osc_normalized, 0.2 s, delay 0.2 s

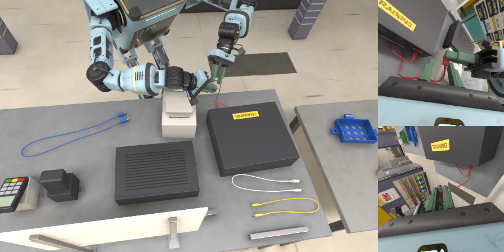R 650 -65 209, 27 78 -57, -19 -54 -82, 12. L 626 -28 216, 46 -62 -63, -28 -78 56, 34. Base. Camera 1097 -592 1012, -38 35 -85, 61 79 5

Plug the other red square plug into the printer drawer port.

[0.001, -0.003, -0.002, 0.001, 0.006, -0.015, 1.00, 0.000, 0.000, 0.000, 0.000, 0.000, 0.000, 0.39, 0.000, 0.000, 0.000]
